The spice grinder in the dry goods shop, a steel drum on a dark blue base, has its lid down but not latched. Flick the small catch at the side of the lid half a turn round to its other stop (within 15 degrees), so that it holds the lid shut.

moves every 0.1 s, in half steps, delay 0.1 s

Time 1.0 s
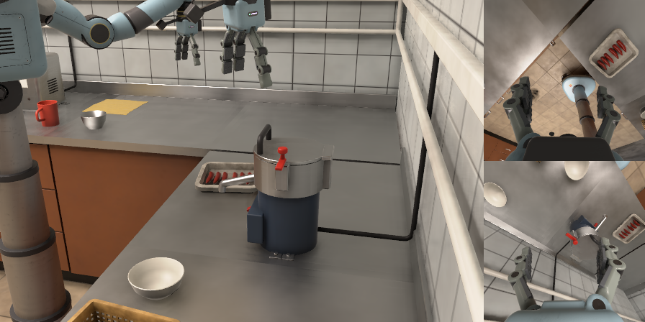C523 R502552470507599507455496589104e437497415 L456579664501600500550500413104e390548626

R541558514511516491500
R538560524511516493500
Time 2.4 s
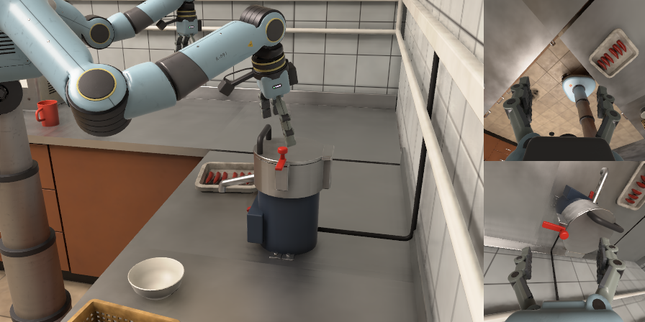C523 R519584491518595525477479595104e442552440 L456579664501600500550500413104e390548626

R498502502500502500460
R498518504504516504460
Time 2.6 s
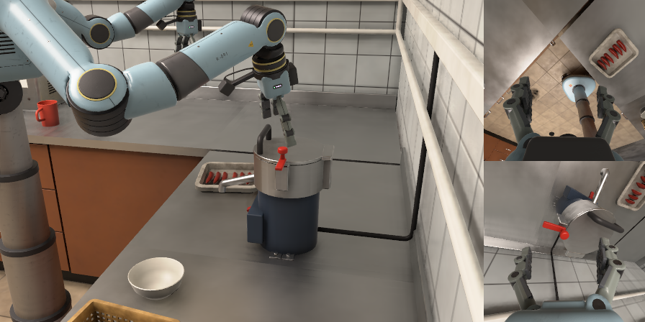C523 R519584491518595525477479595104e442552440 L456579664501600500550500413104e390548626

R499536508507528509460
R501546510507532509460
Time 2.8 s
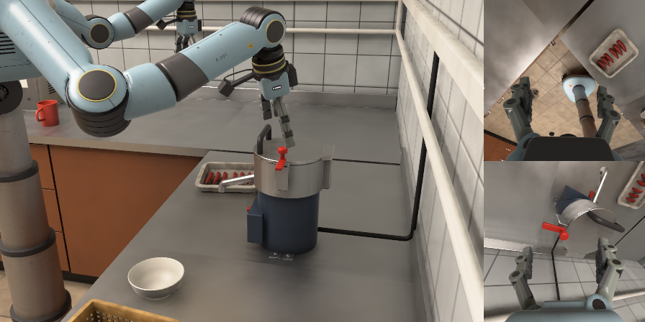C523 R519586492518595525482478596097e441553440 L455579664501600500550500413104e390548626

R503546510505528507463
R503538510502516502500
